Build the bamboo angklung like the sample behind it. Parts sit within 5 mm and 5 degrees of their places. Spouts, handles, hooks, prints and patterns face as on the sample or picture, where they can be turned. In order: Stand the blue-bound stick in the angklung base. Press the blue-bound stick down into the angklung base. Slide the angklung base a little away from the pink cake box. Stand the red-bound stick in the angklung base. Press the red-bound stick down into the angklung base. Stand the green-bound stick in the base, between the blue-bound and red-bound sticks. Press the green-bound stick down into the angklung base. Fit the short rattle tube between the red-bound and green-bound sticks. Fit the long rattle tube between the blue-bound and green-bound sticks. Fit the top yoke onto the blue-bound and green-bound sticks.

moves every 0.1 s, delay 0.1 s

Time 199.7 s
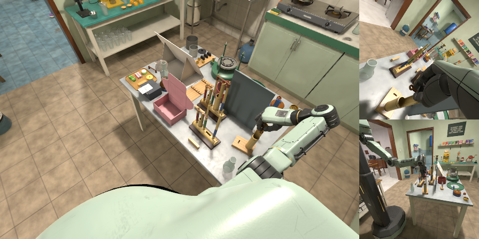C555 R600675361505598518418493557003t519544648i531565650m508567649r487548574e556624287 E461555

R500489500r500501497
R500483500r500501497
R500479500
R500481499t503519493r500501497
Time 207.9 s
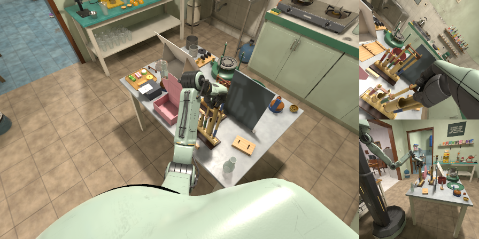C555 R541662386515598491577494564002t520544648i530566650m508566649r487552568e500647293 E461555

R500506499501500500500t502519493m500492496
R500507500
hold
hold
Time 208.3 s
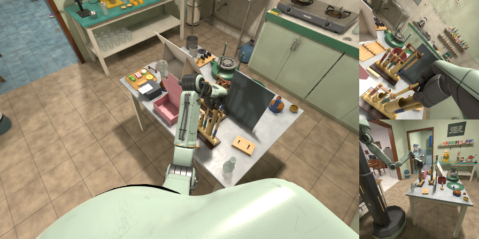C555 R541664385515598492577493563002t519544648i530566650m509566649r487552568e500648291 E461555

hold
hold
hold
hold
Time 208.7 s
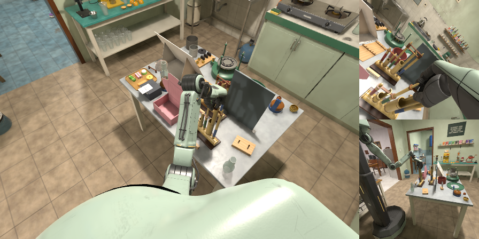C555 R541664385515598492577493563002t519544648i530566650m509566649r487552568e500648291 E461555

hold
R500503500
R499506499t502514495i499492497m499494497
Rt501505499i500497499m500498499
R500501500t500499500i500501500m500501500
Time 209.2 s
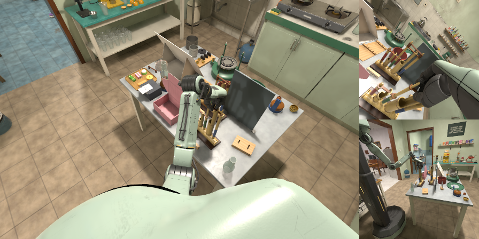C555 R541666385516598492577493563003t519544648i531566650m508567649r487552568e500648291 E461555

hold
R500501500i499501500m500501500
Rt500500499m500501500
Rt500497500i500503500m500503500
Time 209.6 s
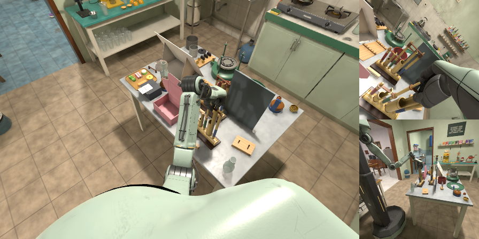C555 R541666385515598492577493563007t519542648i530568651m509568650r487552568e500648291 E461555

Rt500493500i500510500m500506500r500498503
Rt500494500i500507499r500499506
Rt500498500r500499506
R500498500i501500500r500499507
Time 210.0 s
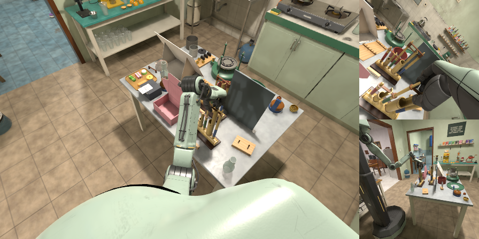C555 R541666385515598492577493563019t519536648i530575650m509574650r487550573e500648291 E461555

R499492501r500499505
R498484501r500498504
R496473501r500499503
R493465501499499500500t500499500i500501500m500501500
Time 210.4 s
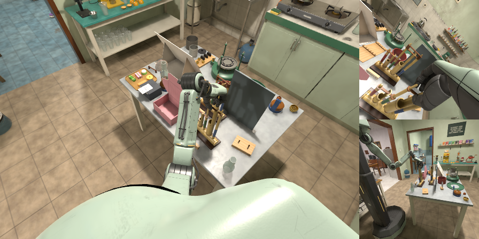C555 R540659386516598492577493563018t519537648i531575650m509574650r487548579e500647293 E461555

R480467500499495500500
R465478498499491501500
R454493498499488501500
R449505499499486501500
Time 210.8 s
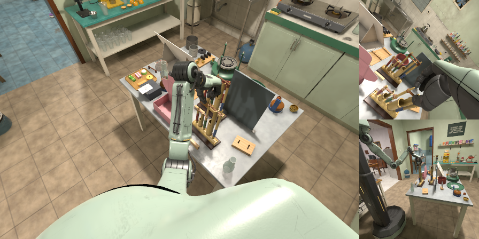C555 R527649385516599493569494573020t519536648i531576650m509575650r487548580e495646296 E461555

R449510500499486502500
R449510501499486502500
R449510501500486502500
R449510500500486502500
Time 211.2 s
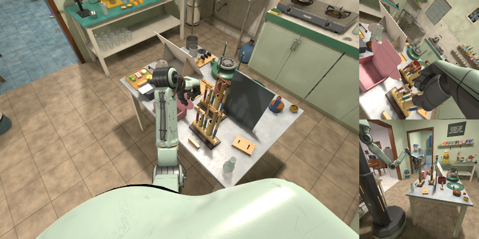C555 R504654386515599496552496586020t519536648i531576650m509575650r487548580e488648291 E461555

R453509500499486502500
R459507500499488502500
R470506500500492502500
R481504501500494501500
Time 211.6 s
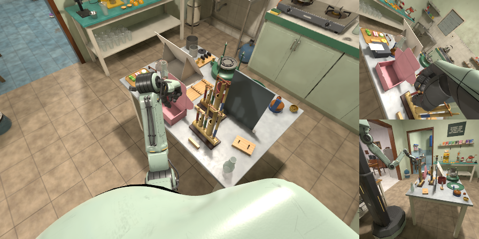C555 R486657386514599497536497593020t519536648i531576650m509575650r487548580e484650288 E461555

R491502500
R497500500
hold
hold
hold
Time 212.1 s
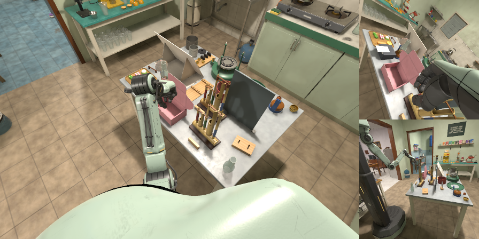C555 R484658386514599498533498594020t519536648i531576650m509575650r487548580e483650288 E461555

B502500500
B507500500
B512500500
B517500500
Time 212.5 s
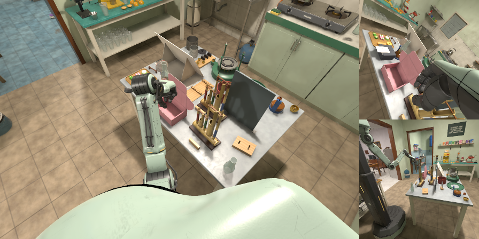C555 R483657386514599498533497594020t519536648i531576650m509575650r487548580e482650288 E461555

B522500500
B527500501
B531500501
B535500501
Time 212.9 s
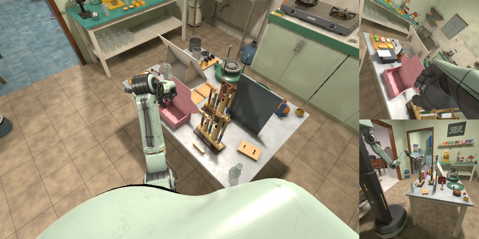C555 R484657386514599498533497594020t519536648i531576650m509575650r487548580e483650288 E461555

B539500500
B543500500
B547500501
B550500501
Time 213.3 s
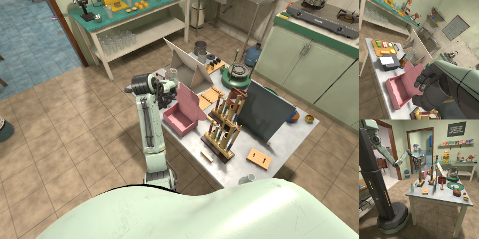C555 R484657386514599498533497594020t519536648i531576650m509575650r487548580e483650288 E461555

B553500501
B556500501
B558500501
B561500501
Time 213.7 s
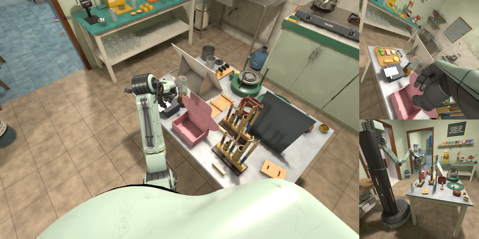C555 R484657386514599498533497594020t519536648i531576650m509575650r487548580e483650288 E461555

B563500501
B564500501
B565500501
B565500501
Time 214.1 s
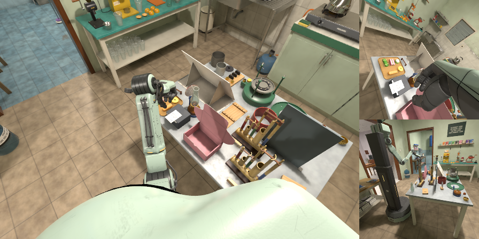C555 R484658386514599498533498594020t519536648i531576650m509575650r487548580e483650288 E461555

B566500501
B566500501
B565500501
B564500501
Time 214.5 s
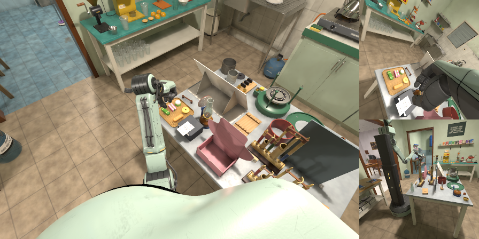C555 R484658386514599498533498594020t519536648i531576650m509575650r487548580e483650288 E461555

B563500501
B562500501
B560500501
B558500501
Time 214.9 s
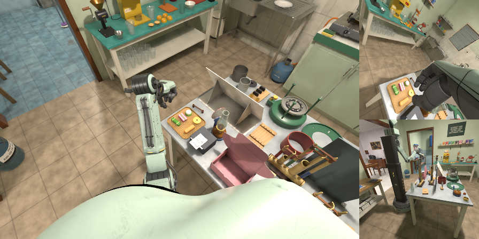C555 R484658386514599498533498594020t519536648i531576650m509575650r487548580e483650288 E461555

B555500501
B552500501
B549500501
B546500500
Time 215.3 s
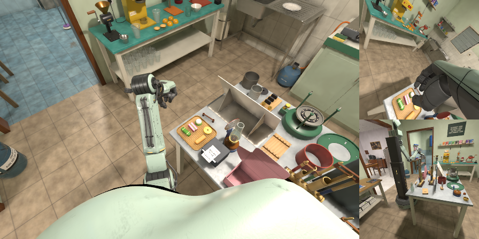C555 R484658386514599498533498594020t519536648i531576650m509575650r487548580e483650288 E461555

B542500500
B538500500
B533500501
B529500501
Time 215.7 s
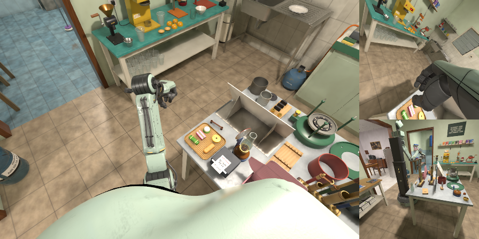C555 R484658386514599498533498594020t519536648i531576650m509575650r487548580e483650287 E461555

B525500501
B520500500
B515500500
B510500500
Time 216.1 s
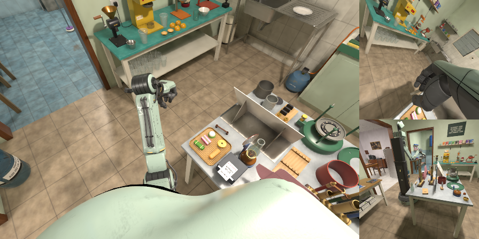C555 R484658386514599498533498594020t519536648i531576650m509575650r487548580e483650287 E461555

B505500500
hold
B500500498
hold
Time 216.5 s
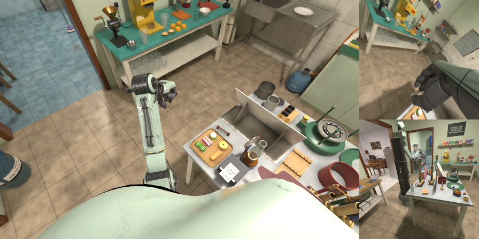C555 R484657386514599498533498594020t519536648i531576650m509575650r487548580e483650288 E461555

B500500497
B500500493
B500500485
B500500476
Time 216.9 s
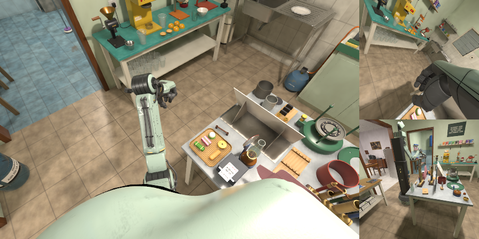C555 R484658386514599498533497594020t519536648i531576650m509575650r487548580e483650288 E461555

R502500500 B500500468
B500500461
B500500455
B500500449
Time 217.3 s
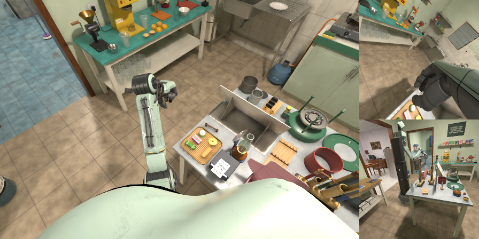C555 R484658386514599498533498594020t519536648i531576650m509575650r487548580e483650288 E461555

B500500444
R501500500 B500500440
B500500437
B500500436
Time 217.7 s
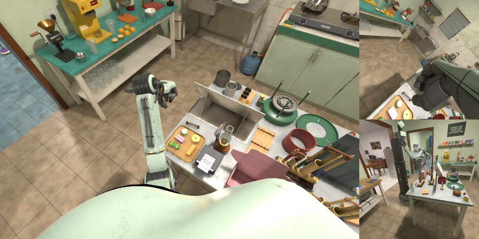C555 R484658386514599498533498594020t519536648i531576650m509575650r487548580e483650288 E461555

B500500435
R500499499 B500500435
B500500436
B500500437
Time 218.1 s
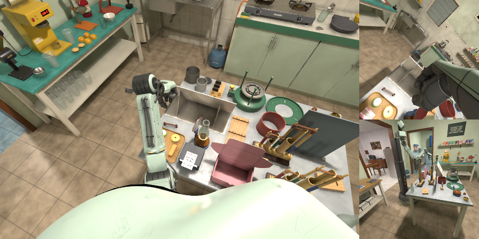C555 R484658386514599498533498594020t519536648i531576650m509575650r487548580e483650288 E461555

B500500441
B500500446
B500500451
R499500500 B500500457
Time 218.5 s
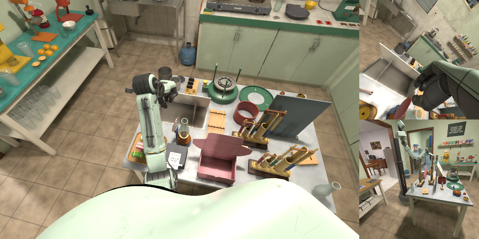C555 R484658386514599498533498594020t519536648i531576650m509575650r487548580e483650288 E461555

B500500464
B500500472
B500500480
R499500499 B500500488
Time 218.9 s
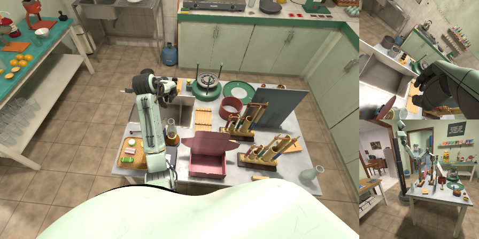C555 R484658386514599498533498594020t519536648i531576650m509575650r487548580e483650288 E461555

R498500499
hold
hold
hold
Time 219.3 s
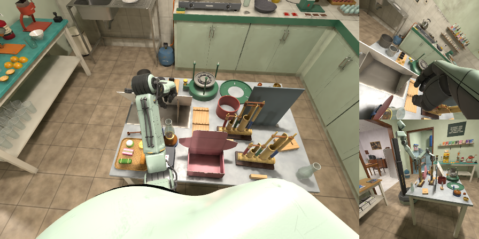C555 R484658386514599498533498594020t519536648i531576650m509575650r487548580e483650288 E461555

hold
R495504500500498500500
R488509500500496501500
R479515499500494501500
R472520500500492502500
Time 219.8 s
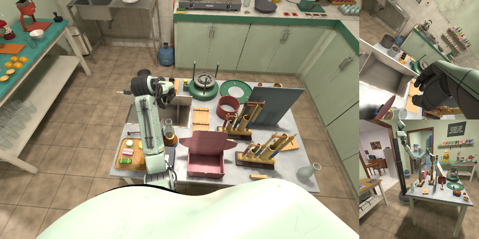C555 R480660386513599498530498596020t519536648i531576650m509575650r487548580e482651286 E461555

R466526500499490502500
R464530500499489502500
R464533501500490503500
R465535502500491503500
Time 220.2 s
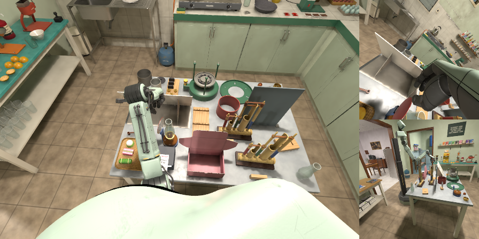C555 R465672386511599499515500599020t519536648i531576650m509575650r487548580e480653281 E461555

R467536503499493503500
R468538504499494504500
R470539505500495504500
R470539505500495503500
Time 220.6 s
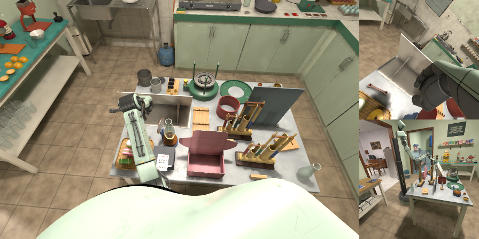C555 R451689388507600498504502600020t519536648i531576650m509575650r487548580e477653280 E461555

R471538505500496503500
R471539505500496503500
R471539505500495504500
R472538505500495504500
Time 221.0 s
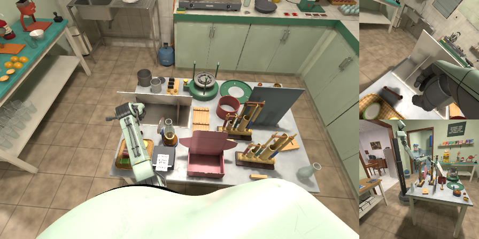C555 R437706390504600497497503600020t519536648i531576650m509575650r487548580e474651283 E461555

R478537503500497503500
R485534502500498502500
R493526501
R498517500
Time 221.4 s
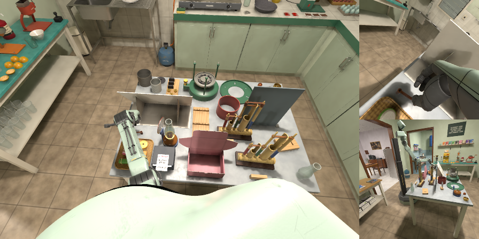C555 R429722390501600496492504600020t519536648i531576650m509575650r487548580e471648286 E461555

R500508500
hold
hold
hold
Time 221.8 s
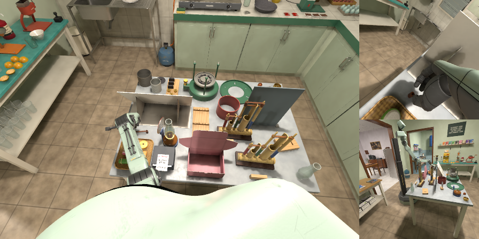C555 R428725391500600496492504600020t519536648i531576650m509575650r487548580e470648287 E461555

hold
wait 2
R505500500501500500500
R511500500503500500500
R517500500505499500500
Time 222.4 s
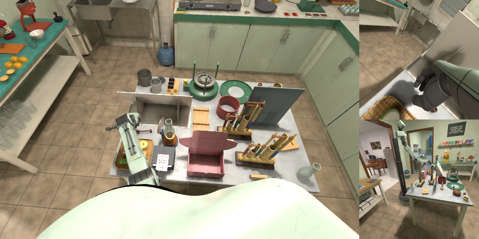C555 R430725391500600497492503600020t519536648i531576650m509575650r487548580e472649285 E461555

R521500500506499500500
R523500500506500501500
R522500500506500501500
R518500500505500500500
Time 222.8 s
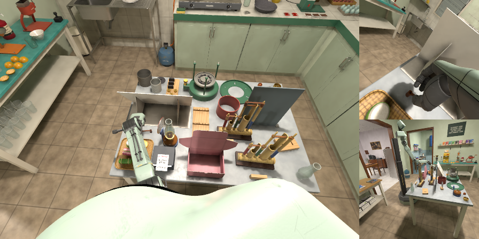C555 R439725391499600506491494599020t519536648i531576650m509575650r487548580e477653278 E461555

R513500500503500500500
R507501500
R502500500501500500500
hold
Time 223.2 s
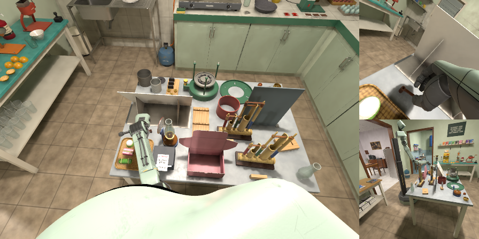C555 R444725391499599510491490599020t519536648i531576650m509575650r487548580e479655276 E461555

hold
hold
hold
hold
R500506501
